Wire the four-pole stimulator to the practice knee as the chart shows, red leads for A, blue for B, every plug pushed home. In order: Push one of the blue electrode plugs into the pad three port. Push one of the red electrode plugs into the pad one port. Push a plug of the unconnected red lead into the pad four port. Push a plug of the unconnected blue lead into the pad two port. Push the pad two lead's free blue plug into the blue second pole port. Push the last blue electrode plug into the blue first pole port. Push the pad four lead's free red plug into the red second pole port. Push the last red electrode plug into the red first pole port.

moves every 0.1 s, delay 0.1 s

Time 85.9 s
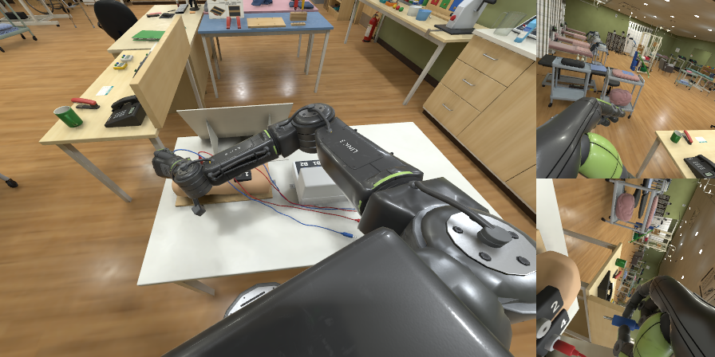C553 R429612348491545589401500490002t518534606i520556608m506545563r490543556l478542551e528569333 L364516272479553582598516515096t515512623i521394624m504394625r487393622l472396602e383529171 E473553

R523521505
R522519505500500501500e517509501
R516518503e511508500
R508515501500500501500e505507499
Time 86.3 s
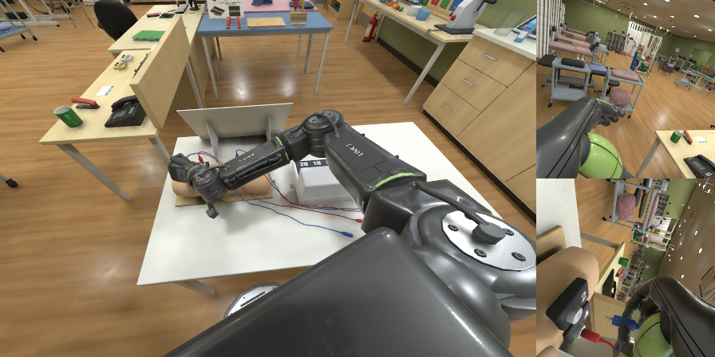C553 R438621350490545589401499490002t518534606i520556608m506545563r490543556l478542551e535573333 L364515272479553582598516515096t515512623i521394624m504394625r487393622l472396602e383529170 E473553

R504509500e501507498
Re500503499
hold
hold
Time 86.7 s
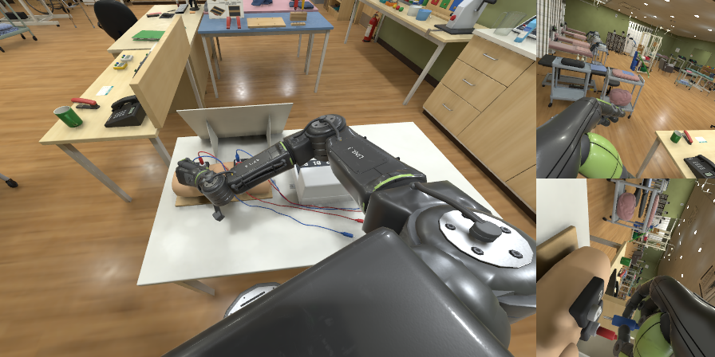C553 R439625350490545589401498490002t518534606i520556608m506545563r490543556l478542551e536575333 L364515272479553582598516515096t515512623i521394624m504394625r487393622l472396602e383529171 E473553

hold
hold
R501498500
hold
R501498500
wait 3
R501502500
R500504499
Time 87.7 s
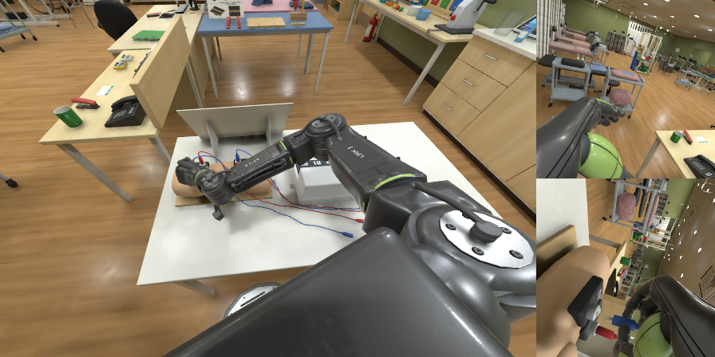C553 R439624350490545589401498490002t518534606i520556608m506545563r490543556l478542551e536575333 L364515272479553582598516515096t515512623i521394624m504394625r487393622l472396602e383529171 E473553

R500504499
R501503499
R502503499
R502503499
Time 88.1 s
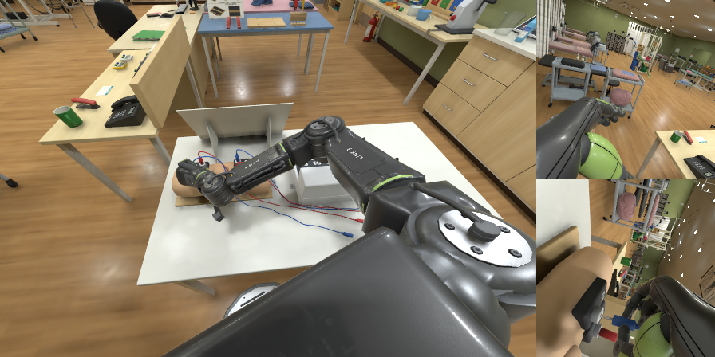C553 R439626350490545589401498490002t518534606i520556608m506545563r490543556l478542551e536576333 L364515272479553582598516515096t515512623i521394624m504394625r487393622l472396602e383529171 E473553

R501503500
R501502500
Rt502509495i501491495
Rt502508496
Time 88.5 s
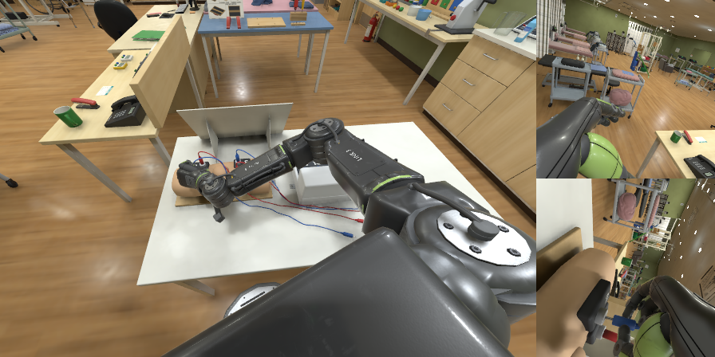C553 R439628350490545589401498490002t517534606i520556608m506545563r490543556l478542551e535577332 L364515272479553582598516515096t515512623i521394624m504394625r487393622l472396602e383529171 E473553

hold
Rt502509496
R502500500t502512494i501488493
R503501500t503518490i502483489r500500501
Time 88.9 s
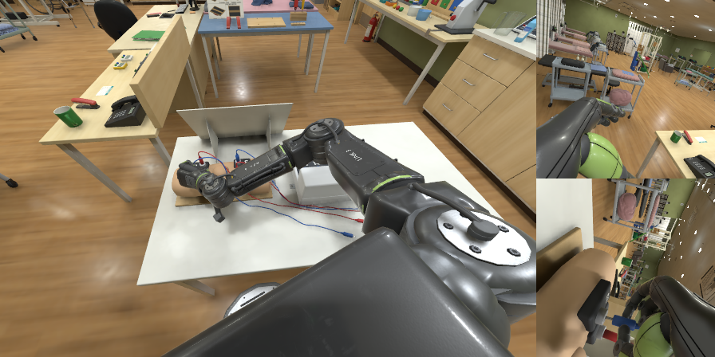C553 R439628350490545589401498490002t518534606i521556608m506545563r490543556l478542551e536577332 L364515272479553582598516515096t515512623i521394624m504394625r487393622l472396602e383529171 E473553

R504502501t503521487i502480486
R504504501t504523486i502478483
R504505500t505523484i504477482r500500499
R504506500t505523485i505477483
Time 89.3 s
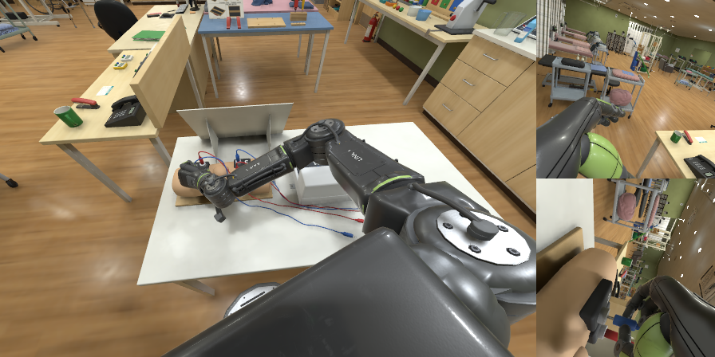C553 R439628351490545589401498490001t517535606i519556608m506545563r490543557l478542551e536577333 L364515272479553582598516515096t515512623i521394624m504394625r487393622l472396602e383529171 E473553

R504507500
R503506500
R503506500
hold
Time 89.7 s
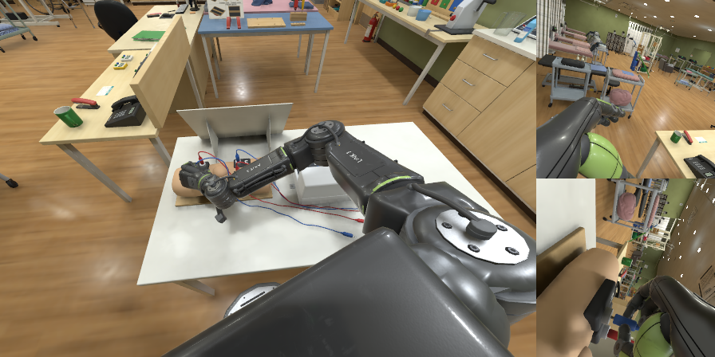C553 R440629351490545589401498490001t517535606i518557608m506545563r490543556l478542551e536578332 L364515272479553582598516515096t515512623i521394624m504394625r487393622l472396602e383529171 E473553

hold
R503506500
R503507500
R503508500
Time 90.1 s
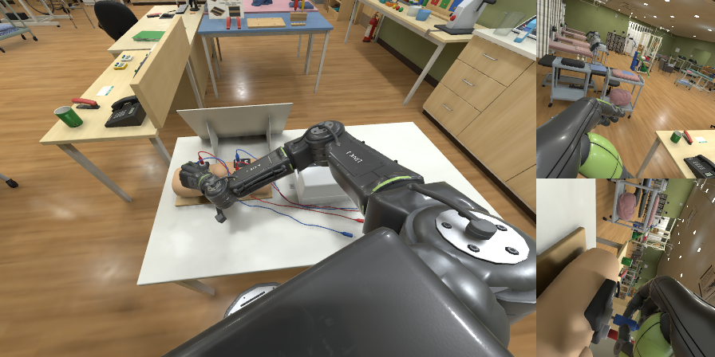C553 R439630351490545589401498490001t517535606i518557608m506545563r490543556l478542551e536578332 L364515273479553582598516515096t515512623i521394624m504394625r487393622l472396602e383529171 E473553

R504509500
R504509499
R504509500
hold
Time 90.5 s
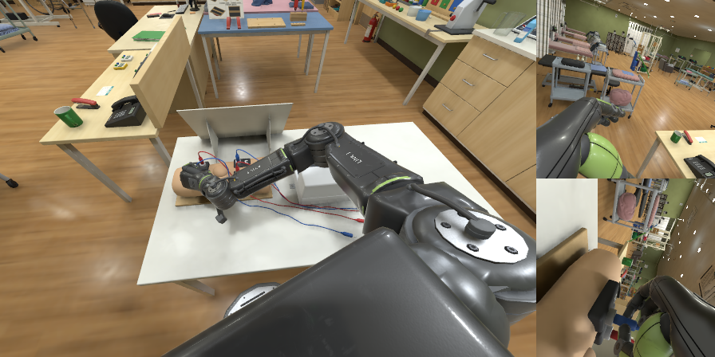C553 R440631351490545589401498490001t517535606i518557609m506545563r490543556l478542551e536579332 L364515273479553582598516515096t515512623i521394624m504394625r487393622l472396602e383529171 E473553

hold
R502502500
R500498500
R500497500
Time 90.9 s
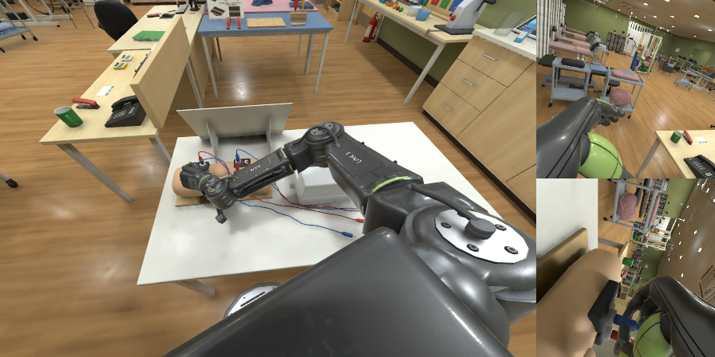C553 R439631351490545589401498490001t518535606i518556609m506545563r490543556l478542551e536579332 L364515273479553582598516515096t515512623i521394624m504394625r487393622l472396602e383529171 E473553

hold
R501500500t503519489i505480486r500501499
R502503499t503515492i504484489m500501498l500501499
R502505499t502513494i503486491m500501499e497501499
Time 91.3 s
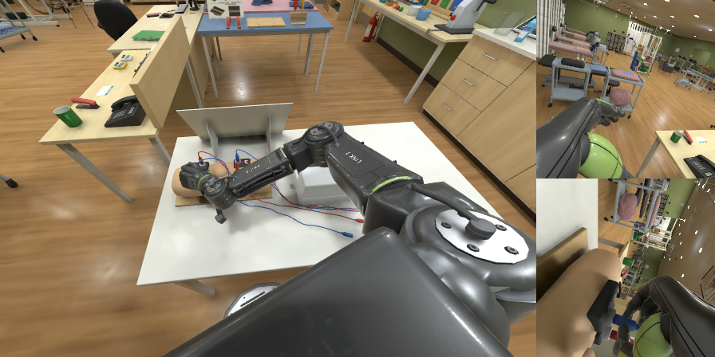C553 R439630351490545589401498490001t518535606i518556609m506545562r490543555l478542551e536579332 L364515272479553582598516515096t515512623i521394624m504394625r487393622l472396602e383529171 E473553

R503506500t503515492i504484489
Rt503518490i504482487
Rt504520488i505480485l500499501
Rt504522486i505478483m500499501r500500501
Rt505523485i506477482
Rt503518490i504482488
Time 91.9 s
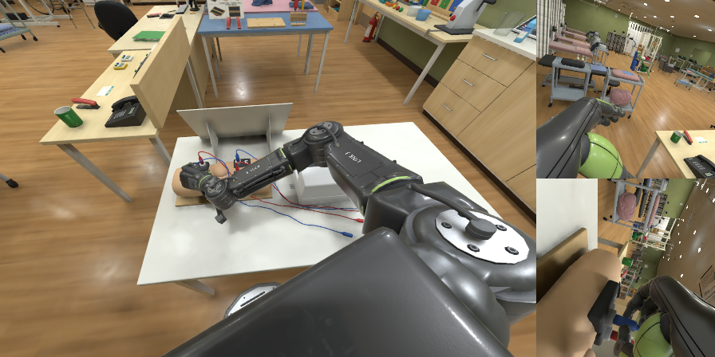C553 R439631351490545589401498490001t517535606i518556608m506545562r490543556l478542551e536579332 L364516273479553582598516515096t515512623i521394624m504394625r487393622l472396602e383529171 E473553

R503504500t501506497i501493496m500501500r500500499
R503503500t500499500i500501500m500501499
R503501500t500496500i500503500
R502499500t500494501i499504500
R502496499t499488501i498514499m500499505r500498504l500500501
R502493496t500492501i498515498m500498507l501498505
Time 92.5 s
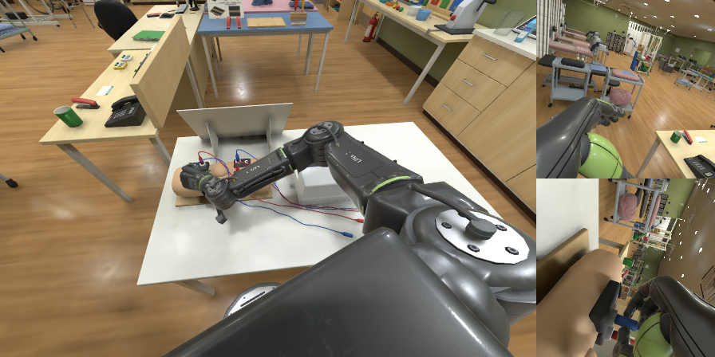C553 R440631351490545589401498490009t517530606i518561609m506546562r490543555l478542551e536578332 L364516272479553582598516515096t515512623i521394624m504394625r487393622l472396602e383529171 E473553

R503489491t500496500i499508499m500500507r500498507l501499504
R503484487m500500506r500499503l501498506
R503476487498502503500i500497500m500500505r500500502
R503468489495505507500i500498500m500499504r500500502e501491503
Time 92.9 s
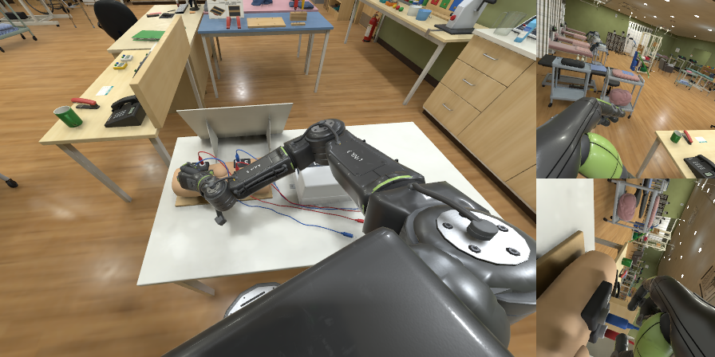C553 R440627347490545589401498490020t517523607i517572607m506545570r490541562l478540556e536577332 L364515272479553582598516515096t515512623i521394624m504394625r487393622l472396602e383529171 E473553

R507466489489510513500l500500502e505496502
R511467488484514519500r500500502e508503500
R514471490482517522500m500500501r500500502e510509498
R515475493482517523500r500500502e510512497
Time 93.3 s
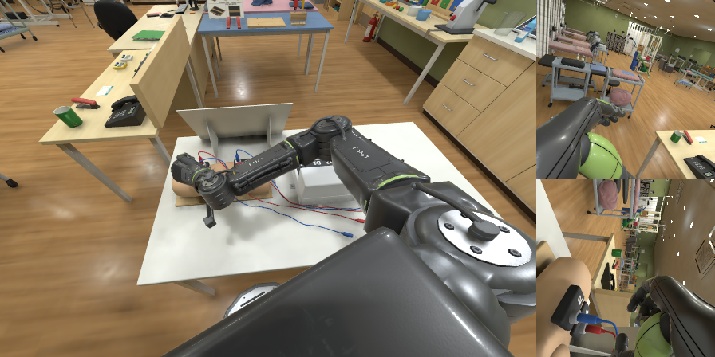C553 R443614342492557582402479505019t517524607i517570607m506544574r490541564l478539559e539576333 L364516272479553582598516515096t515512623i521394624m504394625r487393622l472396602e383529171 E473553

R515476496483516522500l501500500e510511497
R514477498485515519500e508509497
R511481498488512515500e504505498
R509488498491508510500e502504498
